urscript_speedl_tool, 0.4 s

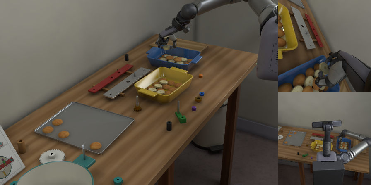R 102 730 1683, 0 100 1, -99 0 17, 17, tips 14 17 90, 14 58 91, 6 36 60, -8 34 53. Base. Camera 822, -1 49 87, 100 3 0

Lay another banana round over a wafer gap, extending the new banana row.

speedl(in_tool([0.241, -0.015, 0.001, 0.00, 0.01, -0.38]), a=5)
rq_move(206)
set_thumb([0.000, 0.000, 0.000])
set_index([0.000, 0.000, 0.000])
set_middle([0.000, 0.000, 0.000])
set_ring([0.000, 0.000, 0.000])
set_base([0.000, 0.000, 0.000])
